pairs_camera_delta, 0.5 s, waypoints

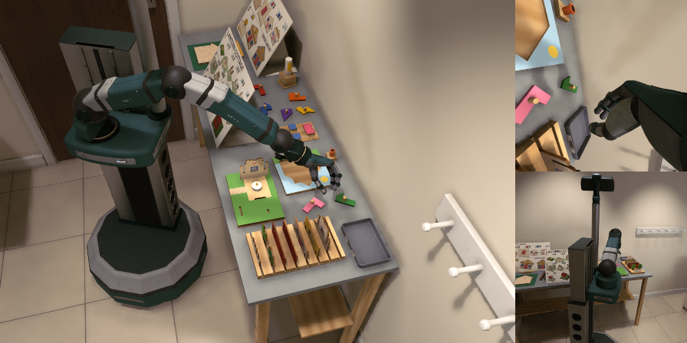R 232 54 1476, 31 93 22, 89 -36 29, 18, tips 15 30 124, 21 63 125, 4 63 125. Base. Camera 2072, 1 -65 -76

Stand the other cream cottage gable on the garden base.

position x=-3 y=+11 z=-13 rotation rx=+0.0 ry=+0.6 rz=+0.8 grip=-5 thumb thumb_x=+1 thumb_y=+5 thumb_z=-1 index index_x=+0 index_y=-1 index_z=+0 middle middle_x=+0 middle_y=-2 middle_z=+0 | base forward=+0 left=+0 turn_left=+0.1
